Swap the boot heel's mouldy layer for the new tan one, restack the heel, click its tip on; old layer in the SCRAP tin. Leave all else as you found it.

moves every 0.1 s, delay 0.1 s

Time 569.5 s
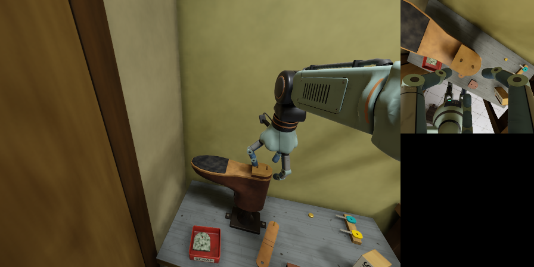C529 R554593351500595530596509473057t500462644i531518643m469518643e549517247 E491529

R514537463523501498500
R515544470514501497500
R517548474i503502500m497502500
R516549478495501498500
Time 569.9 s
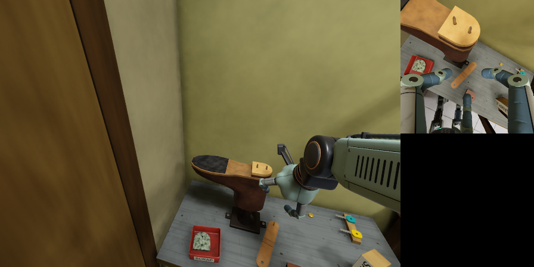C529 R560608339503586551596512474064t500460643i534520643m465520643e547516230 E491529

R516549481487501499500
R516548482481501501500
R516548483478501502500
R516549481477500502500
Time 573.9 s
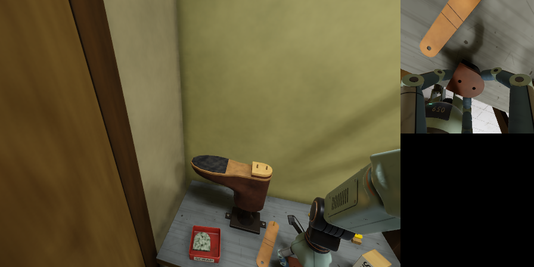C529 R573650320500600507595502469055t500464641i531517638m470517638e554521263 E491529

R487452516515500498500
R486453516519500498500
R486452517521500498500t500511496i487494496m512494496
R486452517521500498500
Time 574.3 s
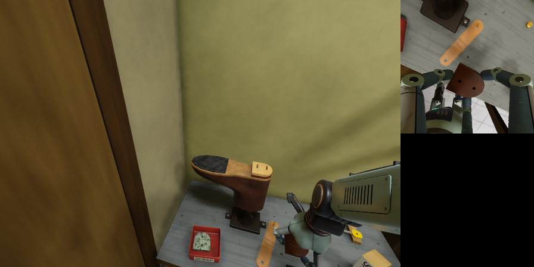C529 R568632326503596529595506470055t500464641i531517638m470517638e548516241 E491529

R486452518519499499500
R486452520515499500500
R486453522508499502500
R486455524500499503500
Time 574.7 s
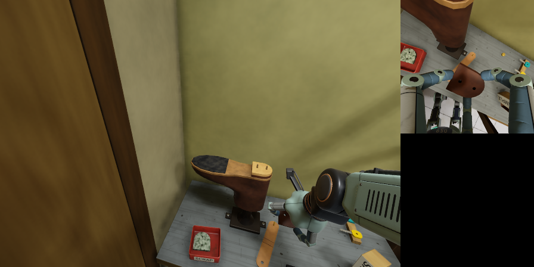C529 R562611335504586551596512473055t500464640i530518638m469517638e546516227 E491529

R486457529491499503500
R486462533483499503500
R486471541476499502500
R486480547473499502500
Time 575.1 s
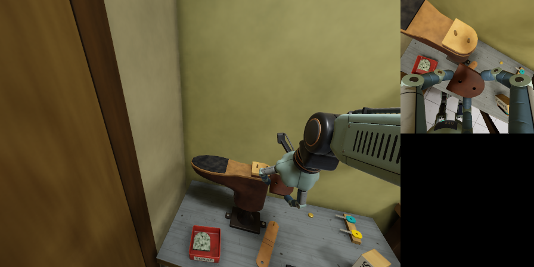C529 R556593347499593536595512472055t500464640i530518638m469517638e549517245 E491529

R487492545475500501500
R490503537481500501500
R493510523489500501500
R497512511495500500500
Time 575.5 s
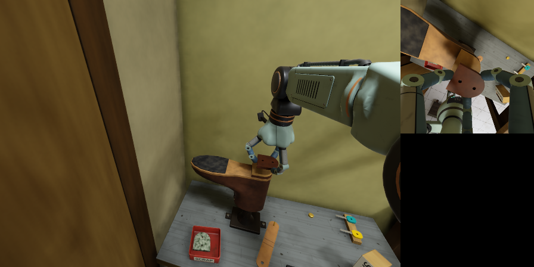C529 R551591364498600503595503470055t500464640i530518638m469517638e550527275 E491529

R499508503
hold
hold
hold
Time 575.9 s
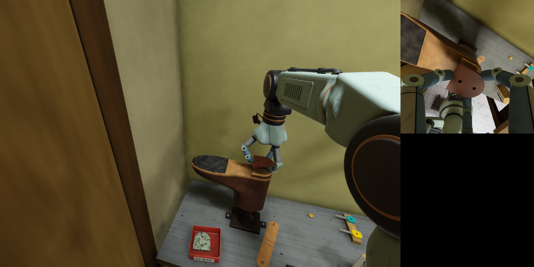C529 R551593365498600502595502470055t500464640i530518638m469517638e550528277 E491529

hold
R500501500500499500500
R500502500499499499500
R500503500
R500505500
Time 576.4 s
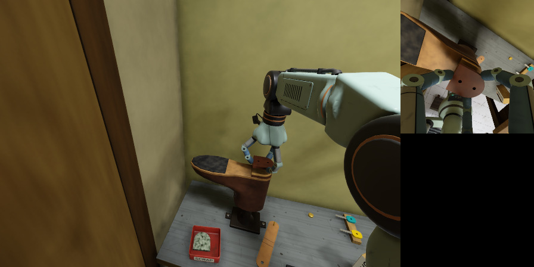C529 R551594365499600501596501471055t500464640i530518638m469517638e550528278 E491529

R500505500
R500505500
R500505500
R500505500
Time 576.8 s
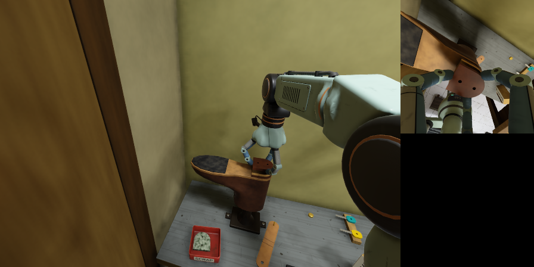C529 R551596365499600501596501471055t500464640i530518638m469517638e550528278 E491529

R500505500
R500505500t500511495i487494496m513494496
hold
R500501500
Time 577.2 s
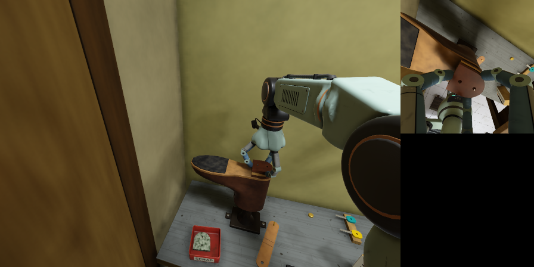C529 R551598365499600501596501471055t500465640i530518639m469518639e550528278 E491529

hold
hold
R500501500t500505498i493496498m507496498
R500502500t500500501i499500500m501500500
Rt500498503i502501503m498501503
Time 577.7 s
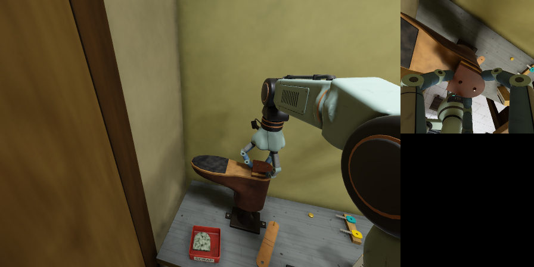C529 R551598365499600501596501471056t500465640i531519639m469519639e550528278 E491529

Ri502501504m498501504
hold
R501500500t500500501
R500493500i500500501m500500501
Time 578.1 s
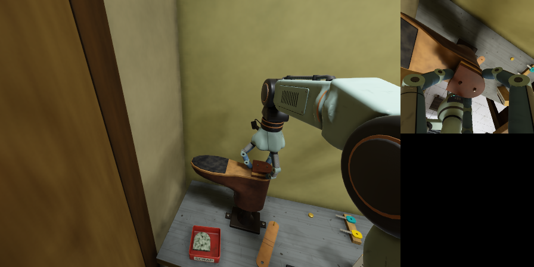C529 R551599365499600501596501471061t500463643i533520643m467520643e550528278 E491529

R500486500
R500479497501500500500t500499500
R501477493503500500500t500499498i501500500m499500500
R504484482509500500500t500498498i501500498m499500498
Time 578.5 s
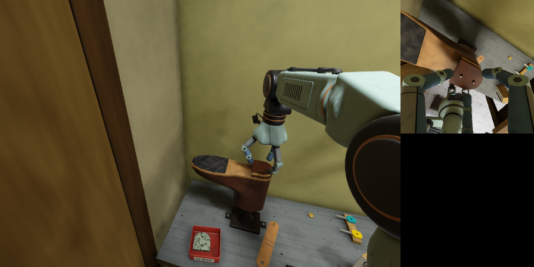C529 R551590363499600504596502471061t500462642i534520643m466520643e550527275 E491529

R506496471515500500500
R510510460523500500500t500499500
R513523458527500499500
R515533460526501498500
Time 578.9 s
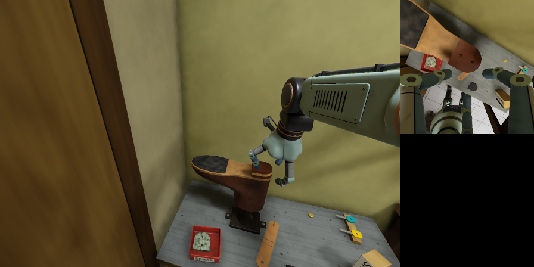C529 R555594350499594533596510473063t500461641i534520641m466520641e549517245 E491529

R515540465521501497500
R516545470511501497500
R516547474502501498500
R516547478493501498500
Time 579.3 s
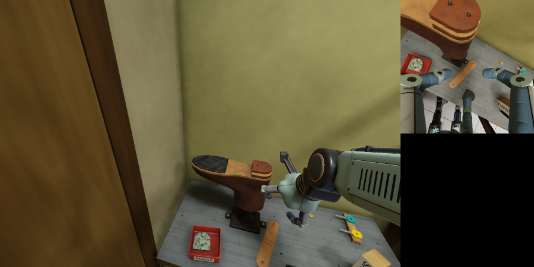C529 R563615336503587550596511473063t500461642i534520641m466520641e547516230 E491529

R517549480486501499500
R516548482481500501500
R515549482478500502500
R515549482477500502500
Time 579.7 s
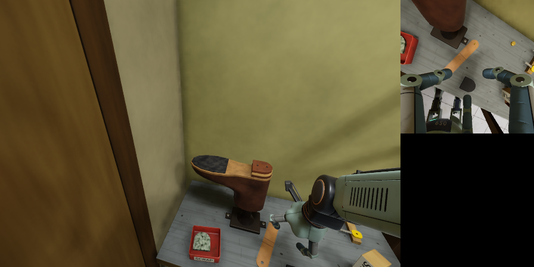C529 R569634328502596527596506471063t500461642i534520641m466520641e549517247 E491529

R514548482480500502500
R512545482484501502500
R510540483489501502500
R507530486494500501500
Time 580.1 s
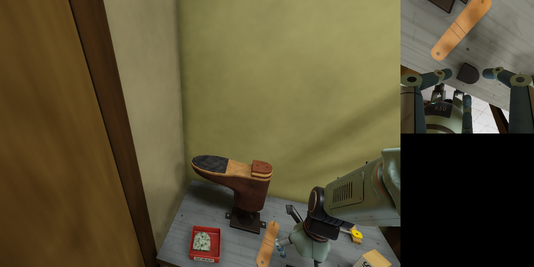C529 R574655319499600502595502470063t500461642i534520641m466520641e555523267 E491529

R505520490
R502509495
R501503498
hold
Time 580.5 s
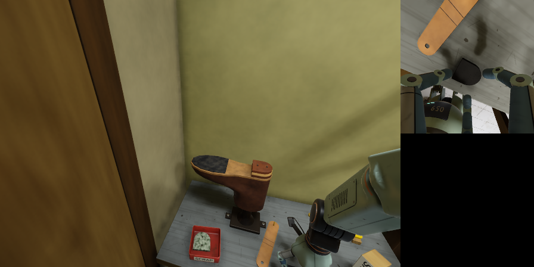C529 R575659317499600501595502470063t500461642i534520641m466520641e557524271 E491529

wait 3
R500504500
R500510500
R500514500
R500516500
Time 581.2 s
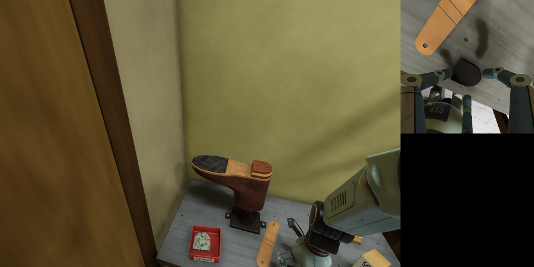C529 R575662317499600501595501470063t500461642i534520641m466520641e557526274 E491529

R500514500
R500510500
R500506500
hold
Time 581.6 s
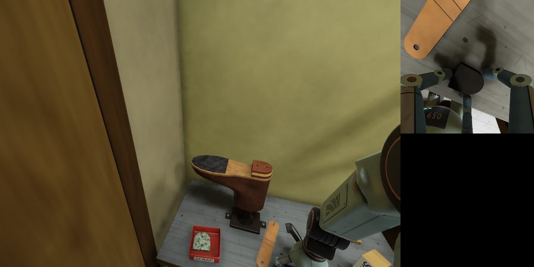C529 R575667317499600501595501470063t500461642i534520641m466520641e559528277 E491529

Rt500504496i495497494m505497494
Rt500505494
Ri495497494m505497494
Rt500503498i498499500m502499500
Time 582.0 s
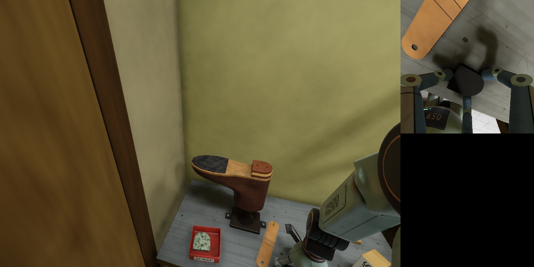C529 R575667317499600501595501470056t500464637i531518636m469518636e559528278 E491529

Rt500505502i491495499m509495499
Rt500511500i485491496m515491496
Rt500513498i482490493m517490493
Rt500514496i483491493
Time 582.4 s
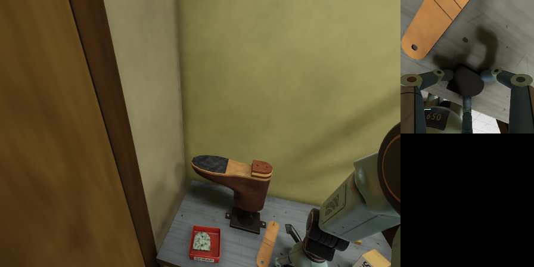C529 R575667317499600502595502470053t500464640i530516637m470516637e559528278 E491529

hold
Rm517492493
hold
R500497500
R500490500
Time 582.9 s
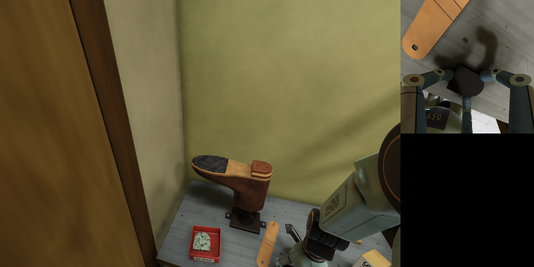C529 R575667317499600502595502470053t500465640i530517637m470516637e559528277 E491529

R500480501
R500470503501500500500
R500461507504500499500
R500454512508500498500
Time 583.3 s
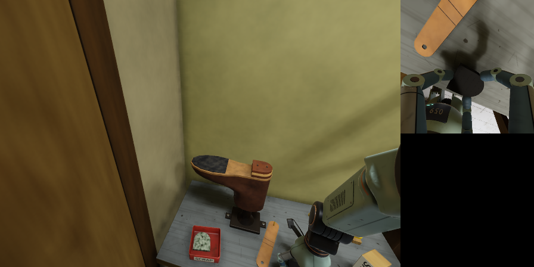C529 R575657318499600503595502470053t500465640i530517637m470516637e555523267 E491529

R499449515513500497500
R498448517517500496500
R496448518520500495500
R494449519522500495500
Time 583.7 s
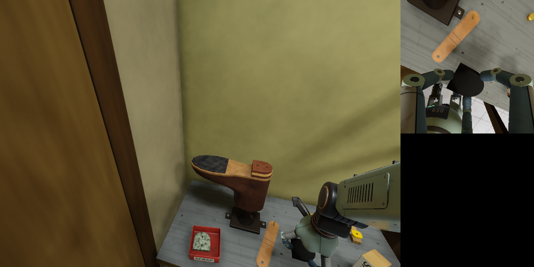C529 R575634325504597524595503470053t500465640i530517637m470516637e548517245 E491529

R493450520521500497500
R491450522518499498500
R489452524512499499500
R486453526505499501500t500514494i484492494m516492494
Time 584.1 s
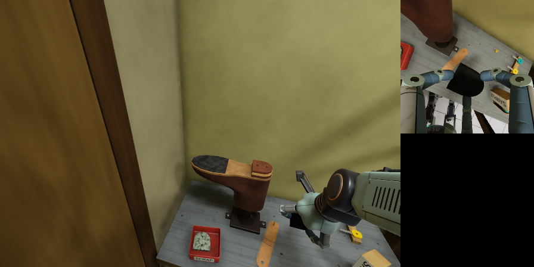C529 R571610336509585552596507473053t500465640i530517637m470516637e545516230 E491529

R483455528496499504500
R480459531487499505500
R477466536478499505500
R473473542472499504500
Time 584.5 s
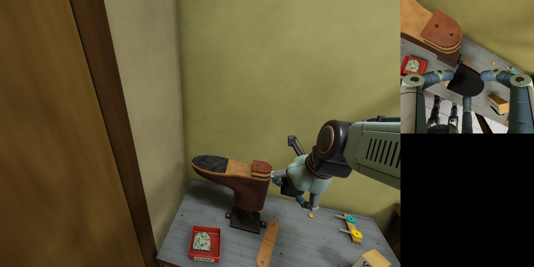C529 R563594347503591541596509473053t500465640i530517637m470517637e548517242 E491529

R472486542473499503500
R474499537477500502500
R481508526484500501500
R490513515492500501500
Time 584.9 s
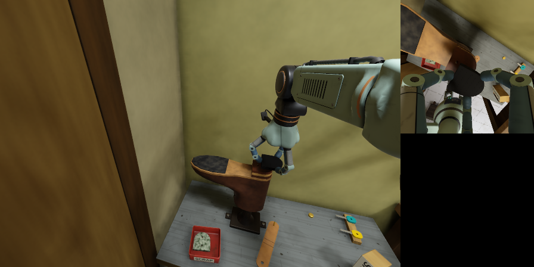C529 R552590363500600503596501471053t500466640i530517637m470517637e550526274 E491529

R496511506497500501500
R499506501
hold
hold
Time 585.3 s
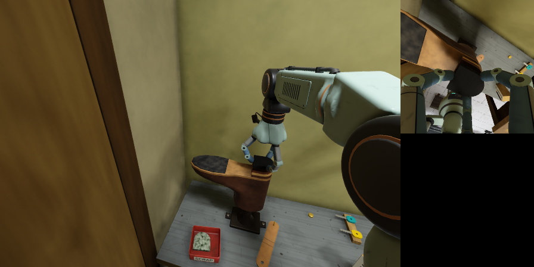C529 R550593365499600500596501471053t500466640i530517637m470517637e550528278 E491529

hold
R500501501501499500500
R500502502
R500502501500499500500
R500503501
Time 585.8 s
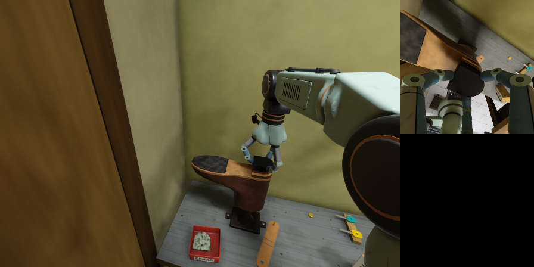C529 R551593365499600501596501472053t500466640i530517637m470517637e550528278 E491529

R500504500
R500504500
R500503500
R500503500m517493494
